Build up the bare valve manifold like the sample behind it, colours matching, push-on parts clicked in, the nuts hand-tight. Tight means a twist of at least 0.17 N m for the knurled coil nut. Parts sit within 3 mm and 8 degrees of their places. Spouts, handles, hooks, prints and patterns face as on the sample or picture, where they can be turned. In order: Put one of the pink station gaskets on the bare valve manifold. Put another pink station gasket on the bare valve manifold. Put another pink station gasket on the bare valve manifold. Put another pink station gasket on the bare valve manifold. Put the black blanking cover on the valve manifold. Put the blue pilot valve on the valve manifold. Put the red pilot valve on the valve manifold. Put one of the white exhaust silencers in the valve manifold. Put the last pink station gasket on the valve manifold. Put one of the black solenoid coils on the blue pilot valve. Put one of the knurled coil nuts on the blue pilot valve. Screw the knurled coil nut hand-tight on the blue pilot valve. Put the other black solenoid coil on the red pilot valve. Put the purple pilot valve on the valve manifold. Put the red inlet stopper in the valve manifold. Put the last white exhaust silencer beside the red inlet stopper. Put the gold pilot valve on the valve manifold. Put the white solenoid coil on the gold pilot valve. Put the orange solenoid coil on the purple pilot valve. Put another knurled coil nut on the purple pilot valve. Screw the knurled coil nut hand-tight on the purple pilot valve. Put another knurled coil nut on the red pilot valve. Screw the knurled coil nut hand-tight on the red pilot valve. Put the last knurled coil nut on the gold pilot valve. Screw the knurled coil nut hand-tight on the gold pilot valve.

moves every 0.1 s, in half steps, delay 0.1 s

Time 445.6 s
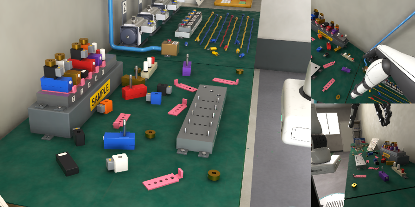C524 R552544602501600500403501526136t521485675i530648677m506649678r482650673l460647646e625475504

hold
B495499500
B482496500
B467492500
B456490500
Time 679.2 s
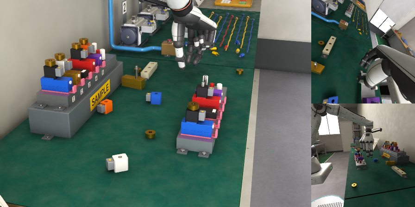C524 R522598554500600501556499583038t521537676i534596678m509596678r486558593l470556582e608503513

R406504530501490502500l500500502
R408506529499490503500
R407504532500490504500l501499501
R410504530500492504500
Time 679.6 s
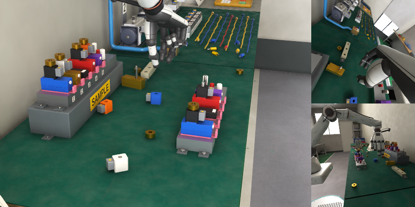C524 R502599560501600501551499586038t521537676i534596678m509596678r486557594l469556584e591514516

R416504528500492504500
R430504524500494504500
R451500519502496503500
R467500511501496502500
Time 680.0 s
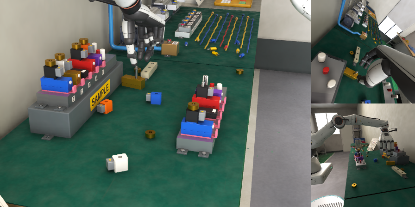C524 R485600565500600501547499588038t521537676i534596678m509596678r486557594l470555584e577529519

R484500505
hold
hold
hold
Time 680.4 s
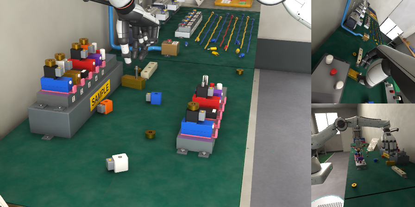C524 R482600566500600501546499589038t521537676i534596678m509596678r486557594l470555584e574534520

R501514502
R501534502499500503500
R502550499
R503554501501500502500
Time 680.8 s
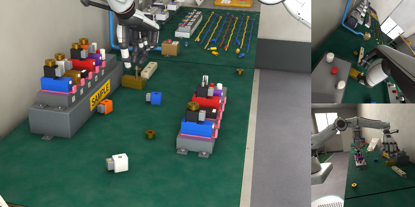C524 R482606567499600501546500589038t521537676i534596678m509596678r486557594l470555584e574534520

R503554501
R503548501
R502532499
R502520499
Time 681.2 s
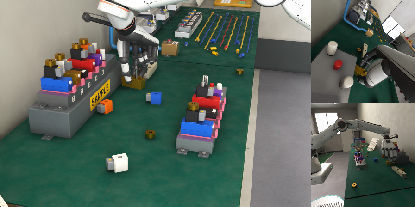C524 R482617567499600501546499589038t521537676i534596678m509596678r486557594l470555584e573536520

R503508501
R503502501
hold
hold
Rt501502500i500497500m500498500
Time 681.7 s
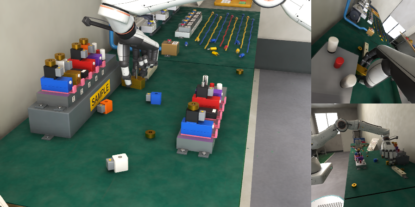C524 R481619567499600501546499589038t521537676i534596678m509596678r486557594l470555584e573536520

Rt501505500i500495500m500496500
hold
Rt500504500i500495500m500496500
Rt500503500i500495500m500496500
Rt500503500i500499500m500496500
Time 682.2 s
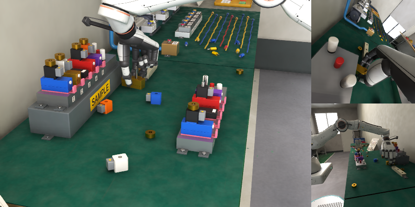C524 R481619567499600501546499589028t522542676i534591678m508591678r486557594l470555584e573536520

Rt499500500i499499500m501500500
Rt501514497i498493498m500495498r500501498l500500499
Rt502528491i498485496m500488495r500500496l501500496
Rt504537485i497481493m499483492r500500496
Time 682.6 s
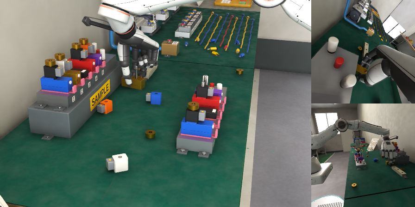C524 R481619567499600501546499589025t521543677i533589678m509590678r486557593l470555584e573536520

Rt504535486r500500496l501501496
Rt504536486i497480493m499482492r500500496l501501496
Rr500500496
Rr500501496l500501497
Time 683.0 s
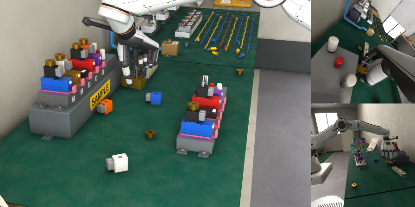C524 R481619566499600501546499589023t521545676i534588678m509589677r486557587l470556578e573536520

Rr499501496l500501497
hold
Rr499501496l500501497
R503496501
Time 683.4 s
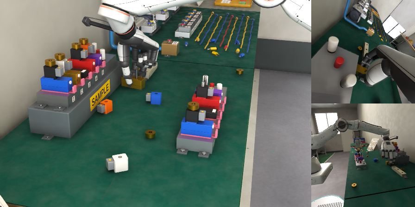C524 R481619567499600501546499589023t521544676i534588678m510589677r486557583l470557575e573536520

hold
Rr500502499l500501499
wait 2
R501480502t505537486r499502499
R503464501
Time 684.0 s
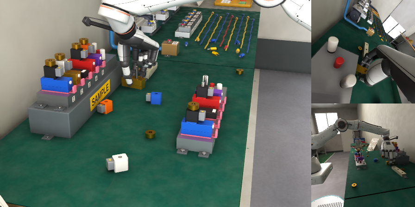C524 R482619567499600501546499589023t521544676i534588678m510589677r486560580l469559573e573536520

R505442490500494500500
R509432473500484500500
R515438448500468500500
R521460428500454500500
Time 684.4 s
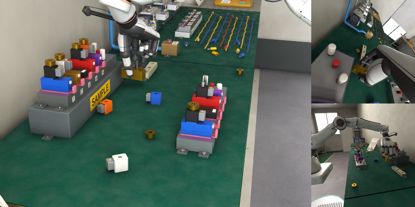C524 R482609564499600501541500591023t521544676i534588678m510589677r485561580l469559573e576530518

R521480421500448500500
R521488424501448502500
R521494428500448500500
R520496431498448501500
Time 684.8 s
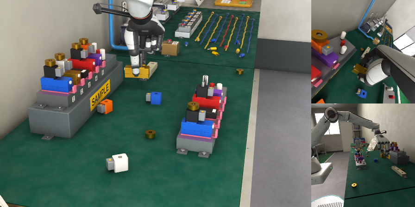C524 R486603548499600501505499600023t521545676i534588678m510589677r485561580l469559573e591514511

R520498433498448501500
R520496433498448501500
R519496432498446501500
R520496433498446501500
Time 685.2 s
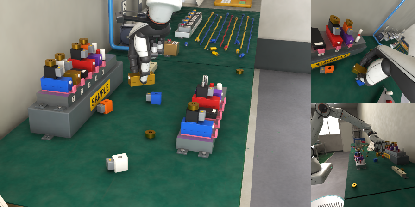C524 R489604535499600501470499595023t521544676i534588678m510589677r485561580l469559573e604504507

R519496432498446501500
R519496429498446501500
R520502426498448501500
R520512426498450501500
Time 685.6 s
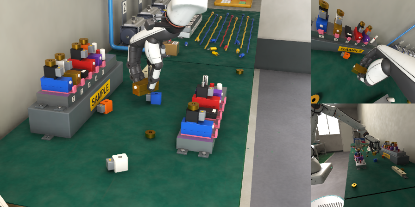C524 R494604518499600501430499572023t521545676i534588678m510589677r485561580l469559573e616499506

R518530437498460501500
R514542454497472499500
R507542474497484499500
R502530492
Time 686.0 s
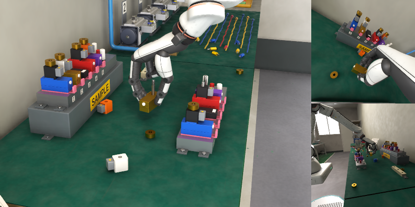C524 R497610504499600501412499547023t521545676i534588678m510589677r485561580l469559573e620498505

R500514500
R501502502498500501500
hold
hold
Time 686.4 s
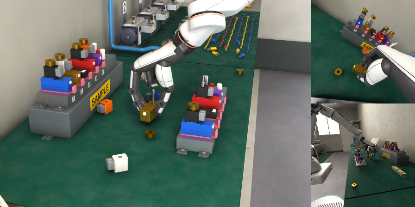C524 R497615502499600500411499545023t521545676i534588678m510589677r485561580l469559573e618498505

R502508503498504501500
R502516503498506501500
R504518502
R503514501t506537486m498482493
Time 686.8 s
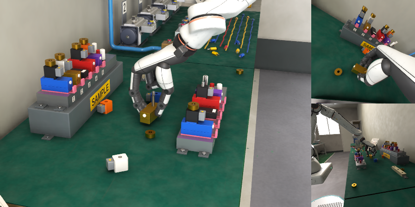C524 R497617503498600499412499547023t521545676i534588678m510589677r485561580l469559573e617499505

hold
hold
hold
hold
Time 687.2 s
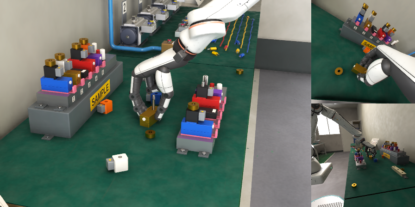C524 R497619502498600499412499547023t522544676i534588678m508588677r485561580l469559573e616499504

hold
R503502501t502519494i499490497m500492497
Rt499500500i500499500m500499500
Rt500499500i500501500m500501500
Rt500499500i500502500m500502500
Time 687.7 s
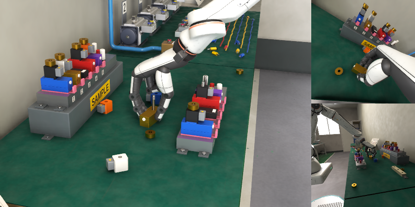C524 R497619502498600499412499547024t522543676i534589678m509589678r485561580l469559573e616499504

Rt500499500i500502500m500502500
R501498502t500498500i500503500m500503500
R501488502t500497500i500504500m500504500
R501474502i500503500m500502500
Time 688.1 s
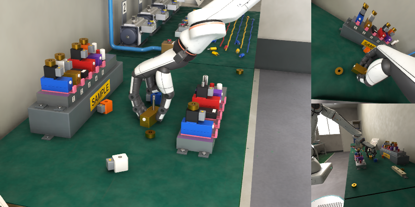C524 R497619502498600499412499547029t522541677i534591678m509591678r485561580l469559573e616499504

R503456501r500499502l500499502
R503444501r500498506l500499504
R503442501t499500500r501498505l500498504
R501444502m500501500r501498509l501498508
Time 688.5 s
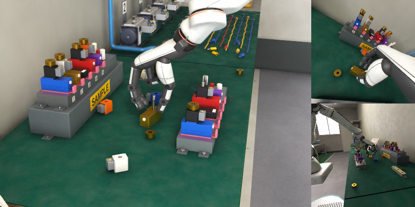C524 R497613502498600499412499547034t522539676i534594678m509593678r485560581l468559573e620498505

R501456502r500499507
R501472502r500499507l501500504
R503486501l501500502
Rl501500502
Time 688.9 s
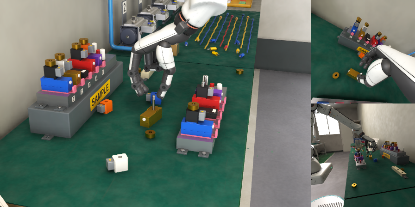C524 R498602502498600499412499547034t521539676i534594678m509594678r486558591l469556582e624496505

Rr500500501
Rl500499502
R501498502
hold
R501492502500504500500t500494500i499506500m500506500
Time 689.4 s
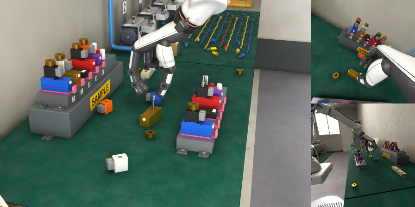C524 R498602502498600499412499547034t521539676i534594678m509594678r486557594l469555585e624496505

R503482501500508500500t500489500i499511500m500511500l501500500
R502478499500516500500t500484500i500516500m500516500
R502480499500528500500t500483500i500517500m500517500
R500488500500538500500t500484500i500515500m500516500
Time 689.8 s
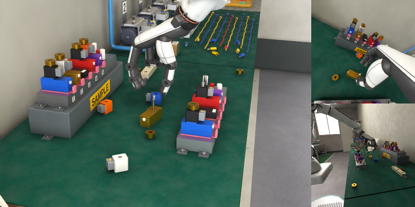C524 R498599502498600499415499553055t521529677i533605678m509605678r486557594l470555585e624496505

R501494502502546499500m500510500
R501498502501550497500
R502500499501552497500
R502502499502554499500
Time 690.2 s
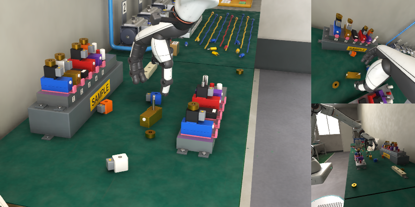C524 R497597502498600499437499578085t521513677i533619678m509620678r486557594l470555585e619498502

R502504499502554499500
R501506502501552497500
R501506502501552497500
R500506500499552498500
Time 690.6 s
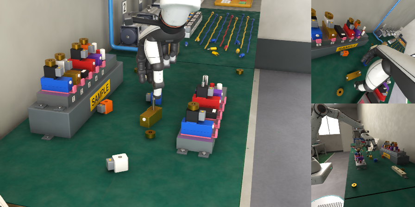C524 R497598502498600500477499597086t521513677i533620678m509620678r486557594l470555585e608503498

R502506499499554498500
R501506502501554497500
R501506502501552497500
R501506502499546498500
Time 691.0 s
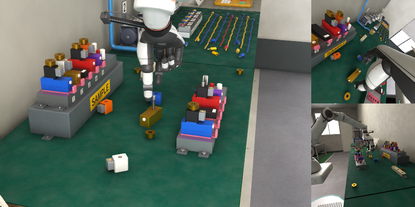C524 R497599502498600501512499599086t521513677i533620678m509620678r486557594l470555585e597511495

R501504502499540498500
R503504501499532498500
R501502502500520500500
R502500503500510500500
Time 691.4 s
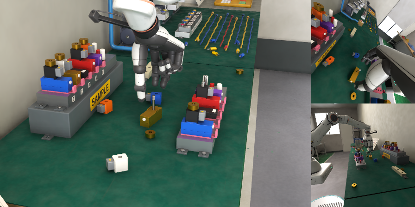C524 R497600502499600501544500590086t521513677i533620678m509620678r486557594l470555585e588518494

hold
hold
hold
R503514501500502500500
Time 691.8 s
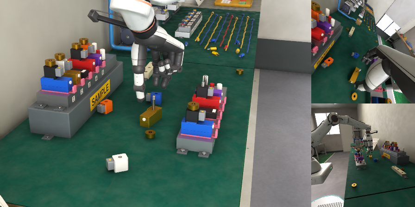C524 R497601502499600501546500589086t521513677i533620678m509620678r486557594l470555585e587519494

R503532501500504500500
R503548501
R504552502498502501500
R504550500
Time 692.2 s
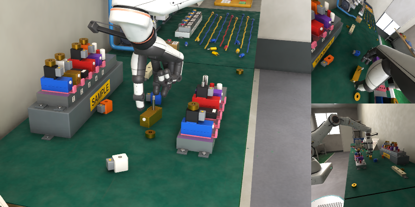C524 R497607502499600501548499588086t521513677i533620678m509620678r486557594l470555585e585521494

R503540501
R503528501500500500500
R501518502
R503508501
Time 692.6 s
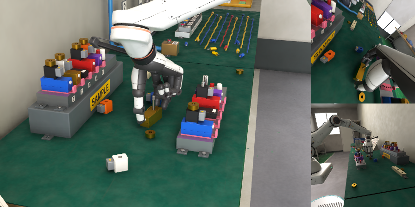C524 R498617502499600501548500588086t521513677i533620678m509620678r486557594l470555585e583523493

hold
hold
hold
Rt500504500i500498500m500497500
Rt500506500i500496500m500495500
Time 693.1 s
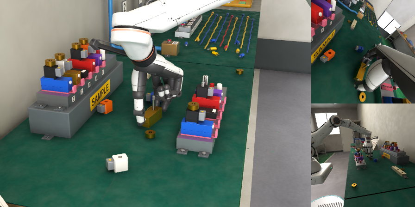C524 R498618502499600501548500588086t521513677i533620678m509620678r486557594l470555585e583523493

Rt500506500
Rt500505500i500496500m500495500
Rt500504500i500495500m500495500
Rt500499500m501500500
Rt500506500i500497500m500497500l500500499
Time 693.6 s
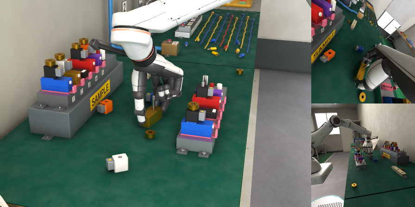C524 R498618502499600501548500588075t521518677i533614678m509614678r486557594l470555585e583523493

R501498502t501522498i499491499m500490498r500500497l500501497
Rt503537493i499485497m499483496r500500496l501500496
Rt503539492i499482497m499482495r500500496l501501496
Rt503540491i499480497m499479495r500500496l501501496
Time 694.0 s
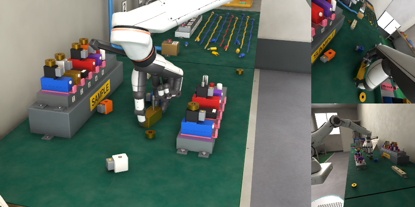C524 R497618502499600501548500588072t521521677i533614678m509614678r486557590l470556581e583523493

Ri498479497r500500496l501501496
Rr500501496
Rr500501496l500501497
Rr499501496l500501497
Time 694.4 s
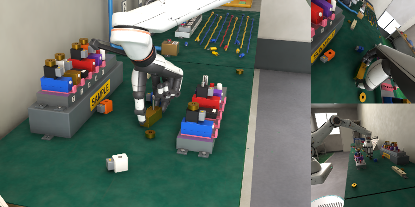C524 R497618502499600501548500588071t521521677i533614678m509614678r486557586l470557577e583523493

R503496501
R503484501i499479497r499501497l500501497
R503470501
R501448502
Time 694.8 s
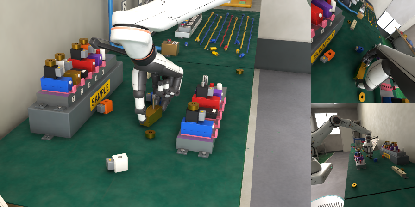C524 R498616502499600501548500588071t521521677i533614678m509614678r486558582l469558574e583523493

R503428501500498500500r500502498l500501499
R510410496500490500500
R520408490500480500500
R529430486500464500500
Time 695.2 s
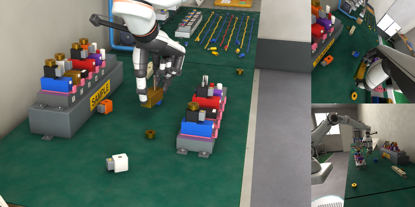C524 R499600501499600500543500590071t521521677i534614678m509614678r486560580l469560572e587519494

R534458483500452500500
R538478481500448500500
R536486482500448500500
R534490483500448500500
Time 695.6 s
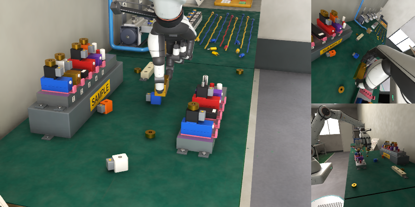C524 R505593498499600500514500599071t521521677i534614678m509614678r486560580l469560572e602507495

R534492483500446500500
R532492483500446500500
R533494484500448500500
R533494484498448501500
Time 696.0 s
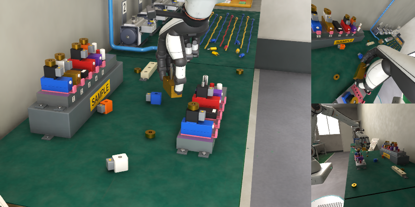C524 R511592494500600500473500596071t521521677i534614678m509614678r486560580l469560572e619499498

R533494484498448501500
R533492484498448501500
R533494484498448501500
R533496484498448501500
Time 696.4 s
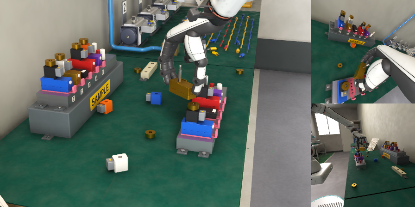C524 R519591490500600500433500575071t521521677i534614678m509614678r486560580l469560572e634494503

R533500484498448501500
R534506483498450501500
R534516483498450501500
R531534485498458501500
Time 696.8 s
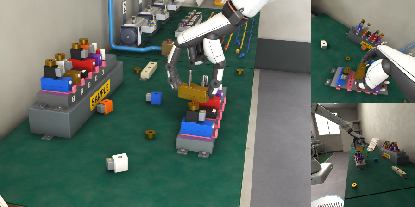C524 R526593485500600501410500543071t521521677i534614678m509614678r486560580l469560572e648493508

R524546490498470501500
R514544496497484499500
R504530500
R501516502
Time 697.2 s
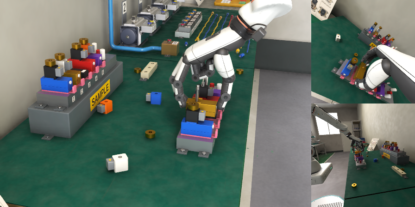C524 R530601483500600501403500524071t521521677i534614678m509614678r486560580l469560572e652493510

R501504502500500500500
hold
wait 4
R499498503
hold
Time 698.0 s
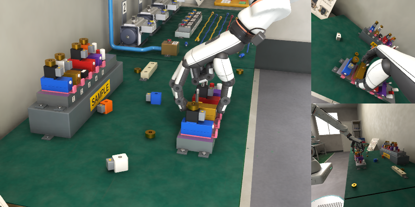C524 R530604483501600500403501524071t521521677i534613678m509614678r486560580l469560572e651493510

hold
hold
R501504502501500502500
R502512499501498502500
R502514499
